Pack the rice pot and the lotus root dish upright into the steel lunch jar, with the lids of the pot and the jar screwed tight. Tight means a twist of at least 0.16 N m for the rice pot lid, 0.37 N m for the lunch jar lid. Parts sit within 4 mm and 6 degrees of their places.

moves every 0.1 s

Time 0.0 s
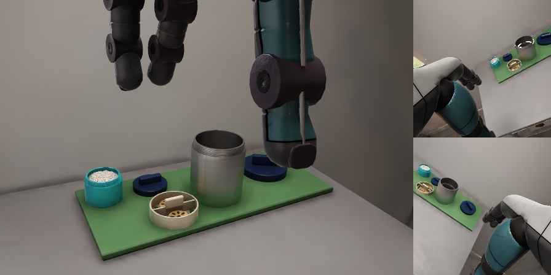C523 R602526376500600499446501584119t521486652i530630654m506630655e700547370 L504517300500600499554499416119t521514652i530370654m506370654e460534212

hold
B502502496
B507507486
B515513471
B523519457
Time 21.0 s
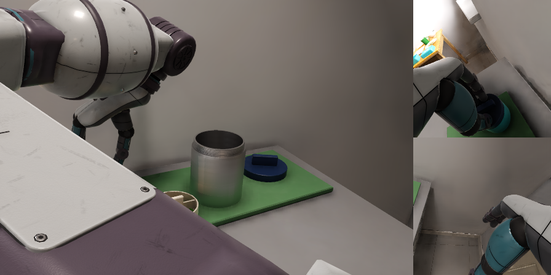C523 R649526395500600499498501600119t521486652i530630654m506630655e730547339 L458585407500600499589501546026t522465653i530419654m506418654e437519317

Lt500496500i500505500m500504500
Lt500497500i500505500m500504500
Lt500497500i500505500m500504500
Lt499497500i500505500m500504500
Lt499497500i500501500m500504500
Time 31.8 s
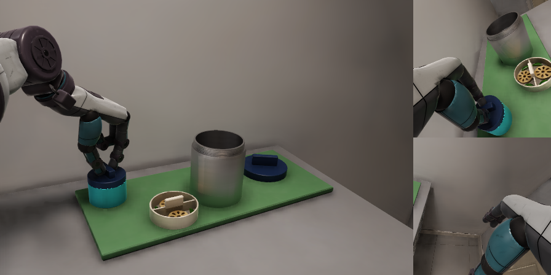C523 R649526395500600499498501600119t521486652i530630654m506630655e730547339 L460585406499600507438505422000t521457653i524430654m509446589e418541275

Lm500500496
Lt503474490i505525489m500500496
Lt503473490m500500496
Li505526488m500500496
Lt504472489i505527488m500500496
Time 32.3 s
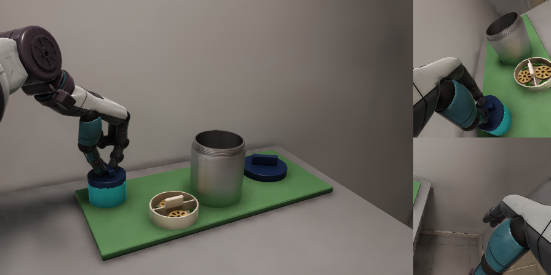C523 R649526395500600499498501600119t521486652i530630654m506630655e730547339 L460585406499600507438505422000t521456653i524429654m509446583e418541275

Lm500500496
Lt504471488i505528487m500499497
Li504529486
L500499500t505470488m500498499
hold
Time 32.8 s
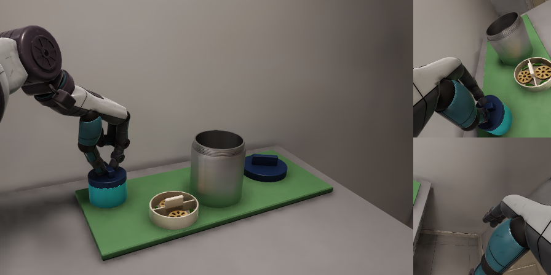C523 R649526395500600499498501600119t521486652i530630654m506630655e730547339 L459585406499600507438505422000t521456653i526429654m509444579e418541275

Lt504469487i504531485
Lt505468486
L501495500500499500500i504532484
L501486500500496500500i505532484
Re500500500 L501474500500492500500e500493499
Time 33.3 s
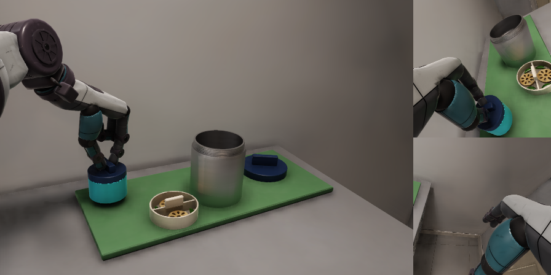C523 R649526395500600499498501600119t521486652i530630654m506630655e730547339 L460581407499600507441505419000t521456653i525429654m509444579e418541275

L504463500500489500500e501490499
L509456501500484500500
L515454503500480500500
L524457505500478501500
L532461507500478501500
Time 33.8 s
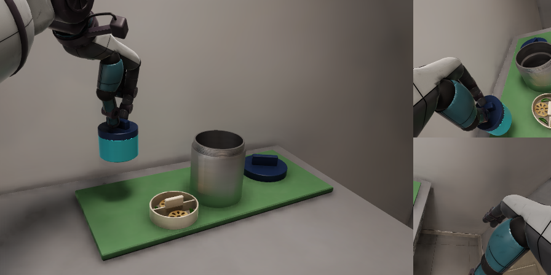C523 R649526395500600499498501600119t521486652i530630654m506630655e730547339 L466561408497600506468505405000t521456653i524429654m509444579e419535278

L539468509500478500500
L544476510500477500500
L547483510500477501500
L549488511500478501500e516485545
L550492511500478500500e520485549
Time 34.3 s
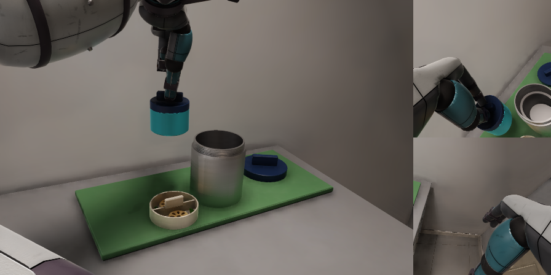C523 R649526395500600499498501600119t521486652i530630654m506630655e730547339 L492548413494600504514505401000t521456653i524429654m509444579e426526296

L551495511499478500500e525482552
L547498510499480501500e527481549
L541502509500483501500e526484542
L529505506500487500500e521487530
L516508503500491500500e513493518
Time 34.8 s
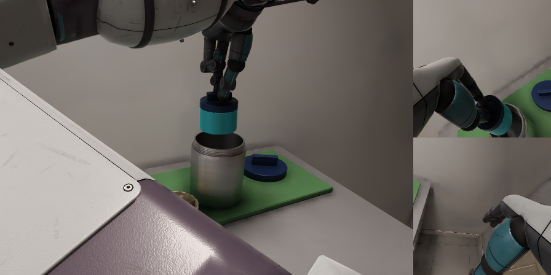C523 R649526395500600499498501600119t521486652i530630654m506630655e730547339 L512549417493600502545505411000t521456653i524429654m509444579e439517318

L506507501500495501500e507498510
Lt506467486
hold
hold
hold
hold
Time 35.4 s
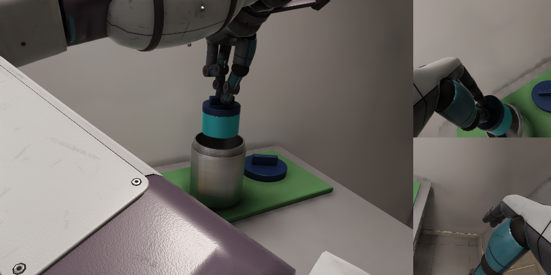C523 R649526395500600499498501600119t521486652i530630654m506630655e730547339 L513550417493600502547505412000t521456653i524429654m509444579e441517321

L500502498
L500506497500500499500
L500512498
L500517499
L500522500499500500500
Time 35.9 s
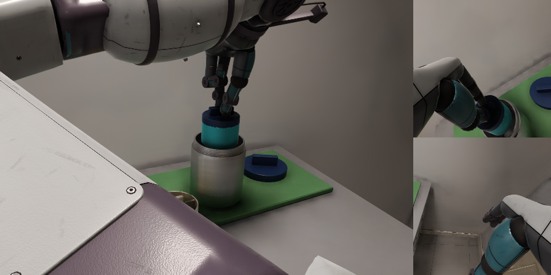C523 R649526395500600499498501600119t521486652i530630654m506630655e730547339 L513556416493600502547505412000t521456653i524429654m509444579e439520320

L500525500
L500527500e497509499
L500528500e498507499
L500527499
L500526499
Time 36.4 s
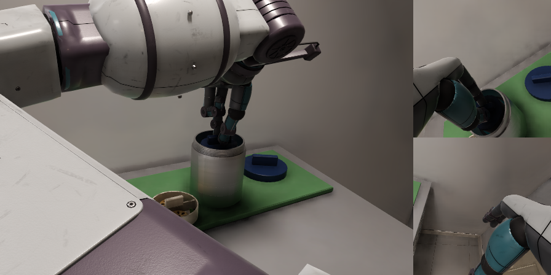C523 R649526395500600499498501600119t521486652i530630654m506630655e730547339 L513570416493600501547504412000t521456653i524429654m509444579e438525320

L500524500
L500521501
L501517500
L501512499
L500509499
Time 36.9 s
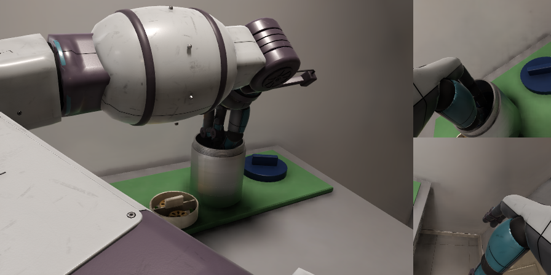C523 R649526395500600499498501600119t521486652i530630654m506630655e730547339 L513581415493600501547504412000t521456653i524429654m509444579e438530321

L500506500e499500499
L500504500e499499499
L501502500e499499499
hold
L500501500
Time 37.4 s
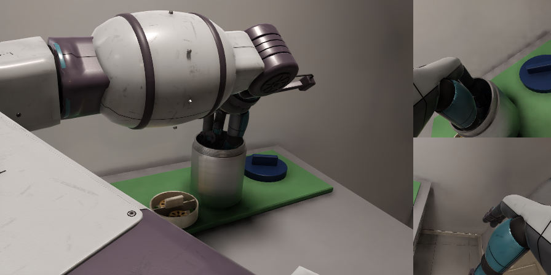C523 R649526395500600499498501600119t521486652i530630654m506630655e730547339 L513583416494600501547504412000t521456653i524429654m509444579e437530321

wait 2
Lt505474490i504524490
Lt502491497i502508497
Lt500501500i500499500
L500499499
L500494499i500499500
L501488500t501501500
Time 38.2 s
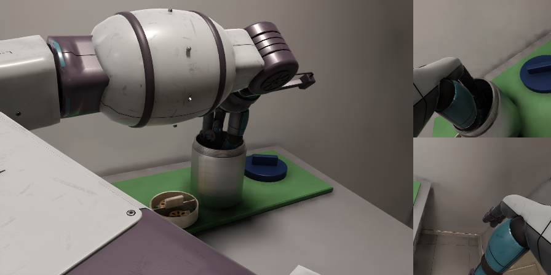C523 R649526395500600499498501600119t521486652i530630654m506630655e730547339 L513582416494600501547503412002t521458653i524427655m509444579e437530321

L501478500
L500472499501500500500t500501500m500501502
L500470499t500501500i500499500m500499505e502488499
L500473500i499498500m500500506e503487500
L500480500m500501509e502491500
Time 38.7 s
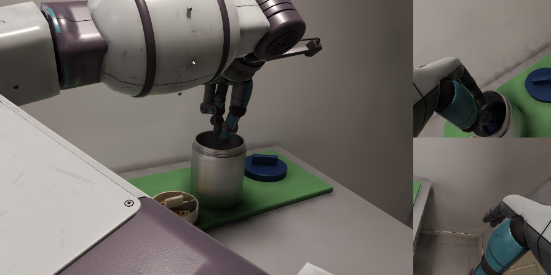C523 R649526395500600499498501600119t521486652i530630654m506630655e730547339 L513567415494600502547505412003t521459653i524426654m509444584e438524320

L500489500m500502507e501495500
L500495500m500500503
Lm500500503
hold
hold
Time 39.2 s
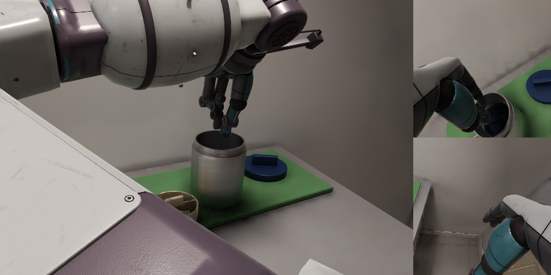C523 R649526395500600499498501600119t521486652i530630654m506630655e730547339 L513565415494600502547504412003t521459653i524426654m509445591e438523320

Lt500502501i500497502m500500502
Lt500513503i499483504m499501512
Lt500532503i502465503m498485540
Lt500542500i504456498m497450557
Lt500541496i506463495m498434547
Li505479495m499447520
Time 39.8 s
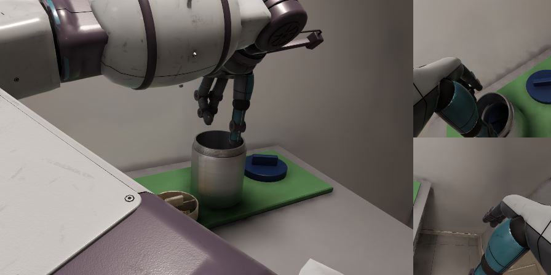C523 R649526395500600499498501600119t521486652i530630654m506630655e730547339 L513565415494600502547504412090t521501655i527379656m506403651e438523320

Lt500513497m500472502
Lm500485500
hold
Lm500495500
L499497499t500497501i500500499m500507500
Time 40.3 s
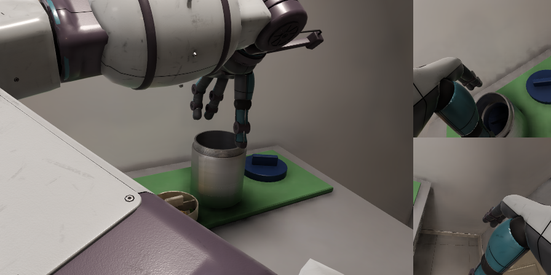C523 R649526395500600499498501600119t521486652i530630654m506630655e730547339 L513565415494600502547504412119t521514652i530376655m506370655e438523320

L497492497t500494501i500503499m500511499
L493490492501500499500t500491501i500506499m500512500
L487491486t500489501i500506499m500510500
L483494482500500498500t500489500i500507499m500510500
L483497480500500498500t500489500i500508500m500510500
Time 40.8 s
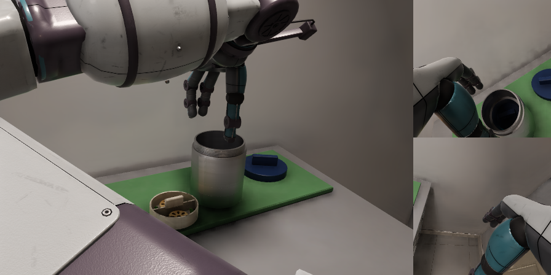C523 R649526395500600499498501600119t521486652i530630654m506630655e730547339 L508561410495600503547504412094t521500654i530385655m506387654e434524313

L482499480t500489500i500510500m500511500
L483501481500500499500t500490500i500510500m500511500
L483505482t500489500i500511500m500511500
L484511483500500499500t500490500i500511500m500511500
L486516486t500491500i500511500m500511500e489508476
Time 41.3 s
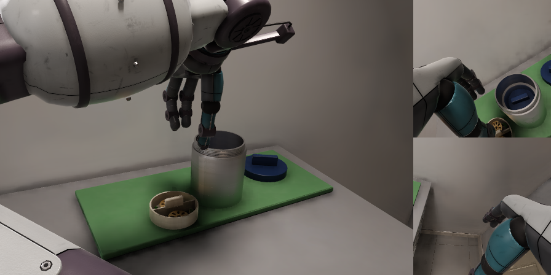C523 R649526395500600499498501600119t521486652i530630654m506630655e730547339 L499563400497600503547504412061t521484653i529401655m506404654e427529300

L489520488500500499500t500491500i500511500m500511500
L493522491t500491500i500511500m500506500
L494524494t500490500i500505500m500505500
L496525496t500491500i500505500m500504500
L497526497t500497499i500504499
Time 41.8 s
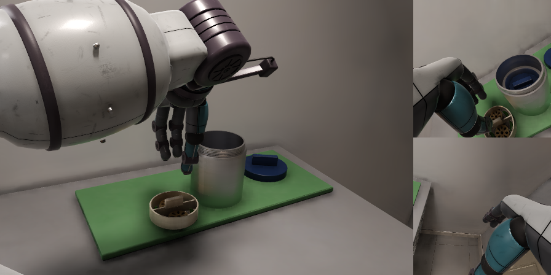C523 R649526395500600499498501600119t521486652i530630654m506630655e730547339 L495575396498600503547504412035t521470654i529414655m506416654e423534292

L498524499t501487496i500513497m500507498
L499520500t500498500i500501500m500501500
L500516499t501494499i500502499m500501499
L500511500t500506502i500495502m500497501
L500506500t500503501e501498499
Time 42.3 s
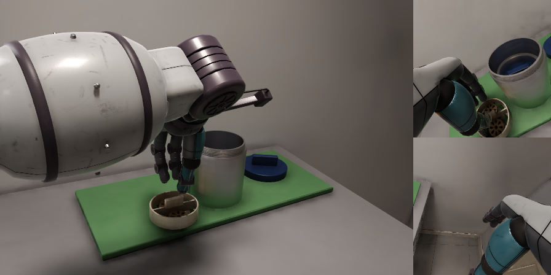C523 R649526395500600499498501600119t521486652i530630654m506630655e730547339 L494585395498600503547504412023t522463652i529420654m506419654e422538291

hold
hold
hold
hold
L500508500500502500500t500496500i500505500m500503500
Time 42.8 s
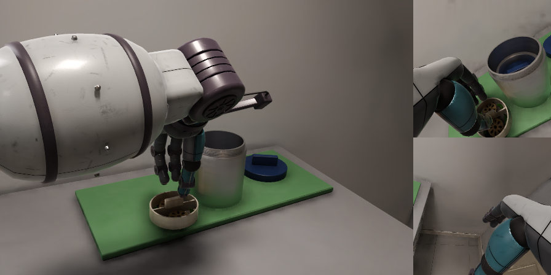C523 R649526395500600499498501600119t521486652i530630654m506630655e730547339 L494586395498600503547504412029t522467653i529418655m506417654e422537291

L500516499500504500500t500494500i500507500m500505500
L499519499500503500500i500507499m500505500
L499516500500502500500t500495500i500507499m500505500
L500510500t500496500i500506500m500505500
L500505500t500496500m500505500
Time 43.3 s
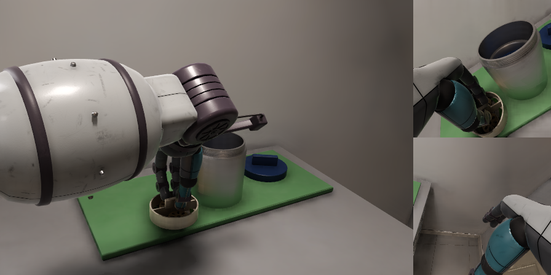C523 R649526395500600499498501600119t521486652i530630654m506630655e730547339 L494594395498600503543504410012t522459653i529428655m506425654e422540289

L500502500t500496500i500505500m500505500
Lt499496500i500506500m500505500
Lt499495500i500502500m500505500
Lt500501500m500505500
Lt500498499i500504499m500501500
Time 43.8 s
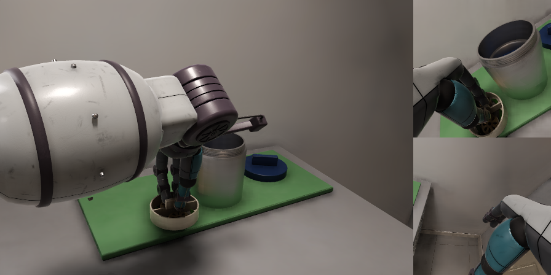C523 R649526395500600499498501600119t521486652i530630654m506630655e730547339 L494594395498600503543504410005t521457654i529431655m506431655e422540289

Lt501485495i500513496m500504498
Lt503471489i499520492m501507496
Lt504462483i499525488m501511494
L500499500t505463484
L500491500500501500500
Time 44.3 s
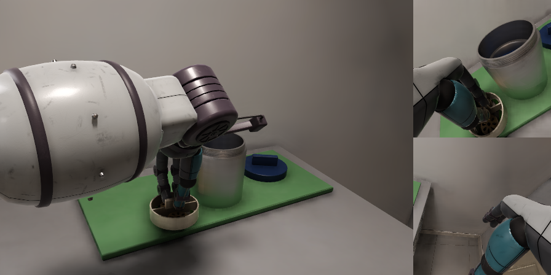C523 R649526395500600499498501600119t521486652i530630654m506630655e730547339 L494594395498600503543504410002t521455653i529434655m506432654e422540289

L501482500500503500500
L501470500500505500500
Re500499500 L500461500500507500500e499490495
L500455500500509500500e500487494
L500452500499510500500
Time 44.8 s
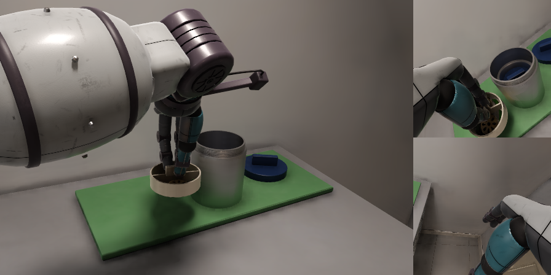C523 R649526395500600499498501600119t521486652i530630654m506630655e730547339 L494577395499600504533504406002t521455653i529434655m506432654e421536287

L501451501499510500500
L505454504500510499500
L514465516500511499500
L524478527500511500500
L531489534500511500500e514485536
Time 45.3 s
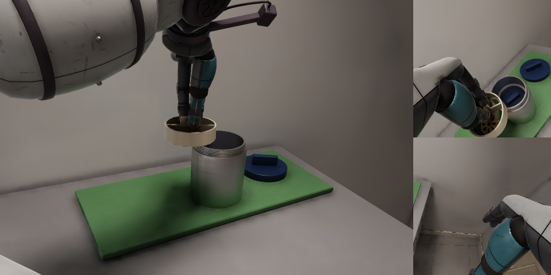C523 R649526395500600499498501600119t521486652i530630654m506630655e730547339 L502556403500600503511503401002t521455653i529434655m506432654e424530294

L532495536500510500500e515484535
L527500531500509500500e514491531
L521504523501507500500e511498524
L513509513501505500500e504502511
L506510506501503500500
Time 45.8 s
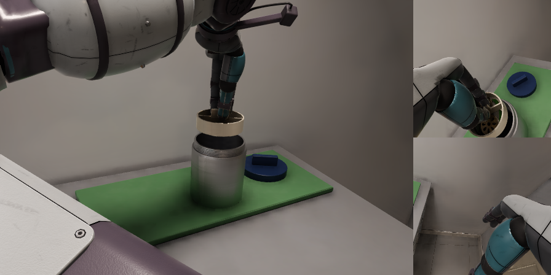C523 R649526395500600499498501600119t521486652i530630654m506630655e730547339 L514558416500600503498503400002t521455653i529434655m506432654e431525309

L501507501
hold
L500500500
hold
hold
hold
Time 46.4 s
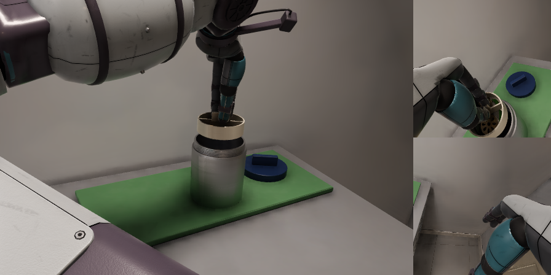C523 R649526395500600499498501600119t521486652i530630654m506630655e730547339 L514559416500600503497503400002t521455653i529434655m506432654e431526309

L500501500
L500502500
L500504500
L500505500
L500505500
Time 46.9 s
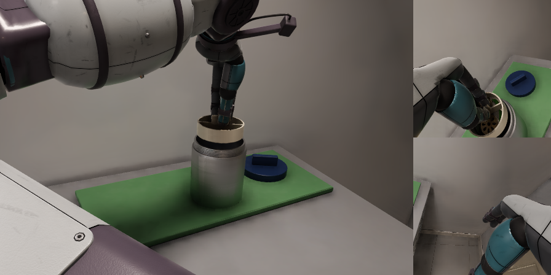C523 R649526395500600499498501600119t521486652i530630654m506630655e730547339 L514561416500600503497503400002t521455653i529434655m506432654e431527309

L500505500
L500506500
L500506500
L500505500
L500505500
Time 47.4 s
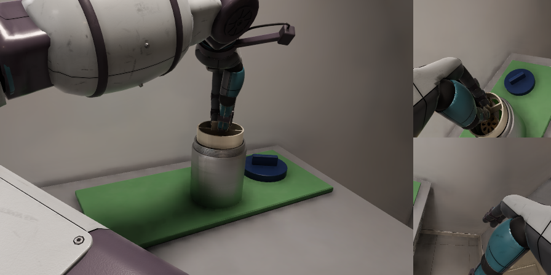C523 R649526395500600499498501600119t521486652i530630654m506630655e730547339 L514564416500600503497503400002t521455653i530434655m506432654e431528309

L500505500
L500506500
L500506499
L500506499
L500505500
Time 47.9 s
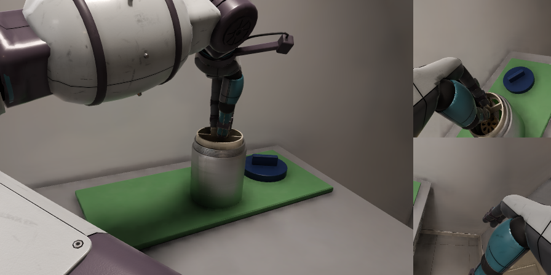C523 R649526395500600499498501600119t521486652i530630654m506630655e730547339 L514567416500600503497503400002t521455653i530434655m506432654e430529308

L500505500
L500505500
L500506500t506464484i499524489m501512494
L500506500
L500506500
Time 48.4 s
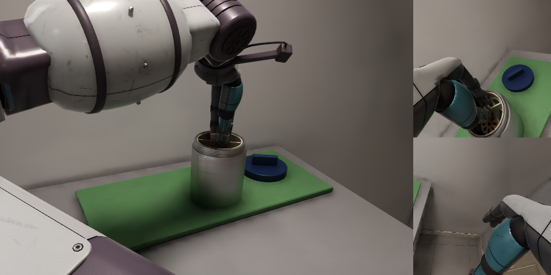C523 R649526395500600499498501600119t521486652i530630654m506630655e730547339 L514570416500600503497503400002t522455653i530433655m507432654e430531308

L500505500
L500505500e499499498
L500505500e498499497
L500505500e500501500
L500505500e500501500
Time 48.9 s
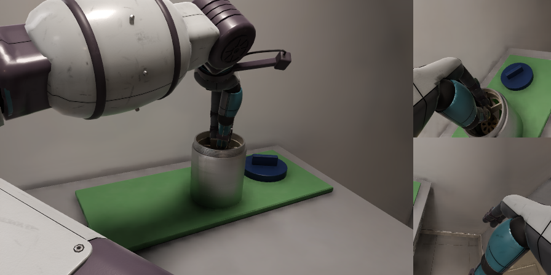C523 R649526395500600499498501600119t521486652i530630654m506630655e730547339 L514573416500600503497503400002t522455653i530433655m507432654e430531308

L500507500
L500505500
L500500500
R500501501
hold
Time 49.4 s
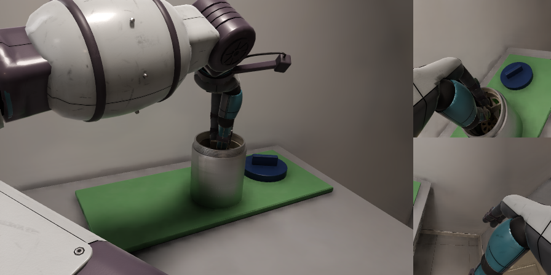C523 R649526395500600499498501600119t521486652i530630654m506630655e730547339 L514574416500600503497503400002t522455653i530434655m507432654e430531308

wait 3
Lt503481494i499513495m500506497
L500499500t500499500i500501500m500501500
Lt500501500i500499500m500499500
hold
Lt500500499i500499499m500499499
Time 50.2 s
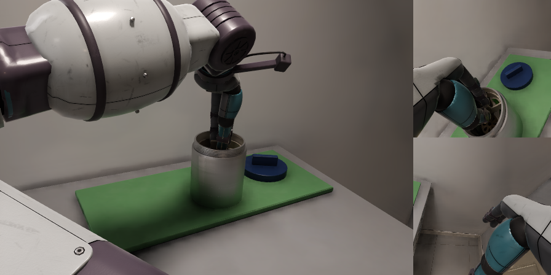C523 R649526395500600499498501600119t521486652i530630654m506630655e730547339 L514573415500600503497503400006t522457654i531431655m507430655e430531308

Lm500499500
Lt500504500i500495500m500495500
Lt500504500i499492500
Lt500503500i499494500m499497500
L500498500t500499500i500498500m499499500
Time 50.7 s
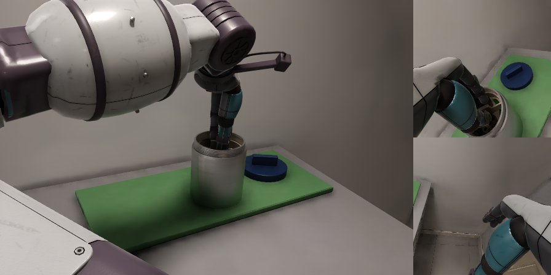C523 R649526395500600499498501600119t521486652i530630654m506630655e730547339 L514573415500600503497503400016t522461653i530424655m506426655e430531308

L500490500t500502500i500497500m499496500
L501482501t500506500i500494500m500493500
L505480505t500508500i500492500m500491500
L511482511
L521488521
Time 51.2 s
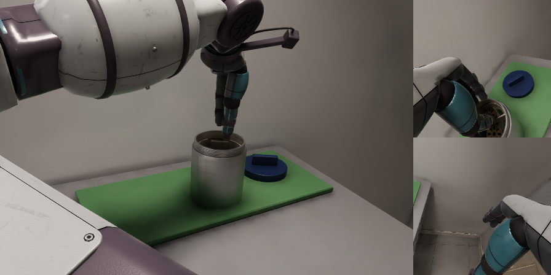C523 R649526395500600499498501600119t521486652i530630654m506630655e730547339 L518564419500600503497503400031t521468653i530417655m506416655e432528311

L529495530e521488534
L532501534e525488537
L532504534501501500500
L531510532
L529516531
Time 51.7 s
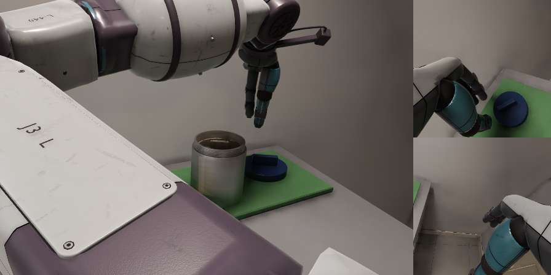C523 R649526395500600499498501600119t521486652i530630654m506630655e730547339 L535567436500600503496503400032t521468653i530416655m506416655e446525330

L525525527e521504526
L520533521
L512534513
L506532506
L501524502
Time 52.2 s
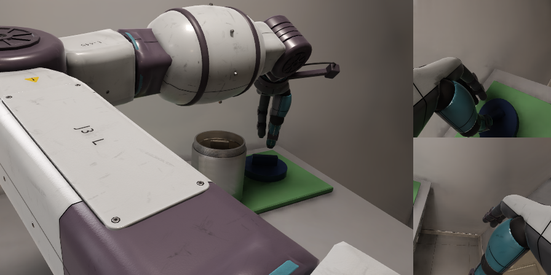C523 R649526395500600499498501600119t521486652i530630654m506630655e730547339 L543583444500600503496503400032t521468653i530416655m506416655e454530340

L500516500
L500507500
hold
hold
hold
L499509499500501500500t500497500i500503500m500502500e499500499
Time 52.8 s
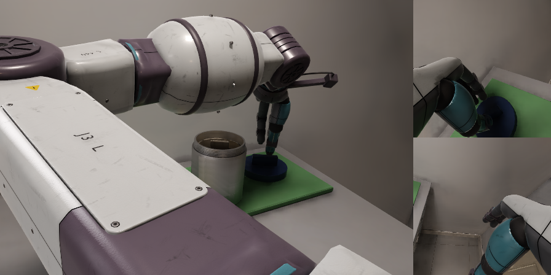C523 R649526395500600499498501600119t521486652i530630654m506630655e730547339 L543586444500600504496504400032t521468653i530416655m506416655e454532340

L498518499t500494500i500506500m500505500
L498520500500501500500i500507500m500505500
L499517500500501500500t500495500i500507500m500505500
L500511500t500496500i500507500m500505500
L500506500t500496500i500507500m500505500
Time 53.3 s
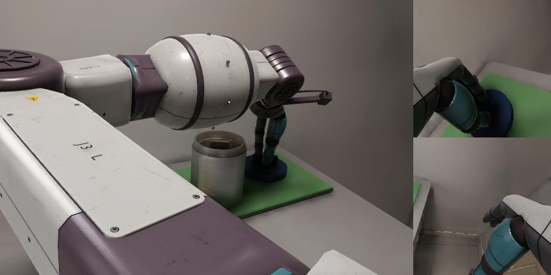C523 R649526395500600499498501600119t521486652i530630654m506630655e730547339 L543594444500600504495504400017t522461653i530425655m506423655e453535340

L501503500t500496500i500507499m500506500
Lt500496500i500501499m500506500
Lt500501500m500506500
Lt500501500m500503500
Lt501486496i499511497m500504498
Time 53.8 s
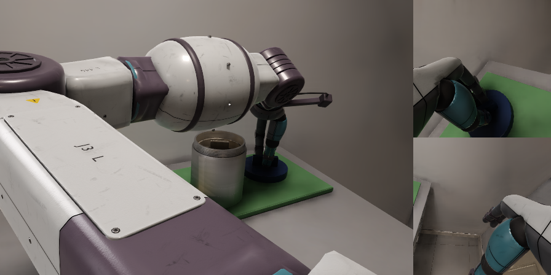C523 R649526395500600499498501600119t521486652i530630654m506630655e730547339 L543595444500600504495504400011t522460654i530428654m506430655e453536340

Lt503471490i499518494m500507496
Lt504462484i499523490m501511494
Li499523490
Li500524490
Lm500511494
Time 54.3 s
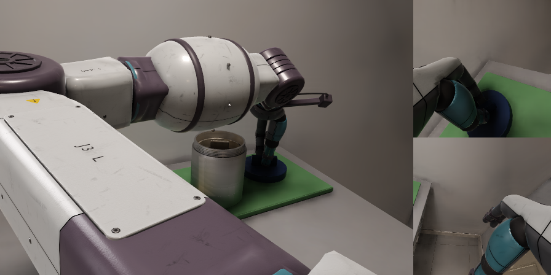C523 R649526395500600499498501600119t521486652i530630654m506630655e730547339 L543595444500600504495504400006t519457653i524430654m507430654e453536340

L499495500500498500500
L499488500500494500500
L501477500500486500500e508485506
L501467500499477500500e516477512
L500459499499469501500i504525489m501510495e521474515
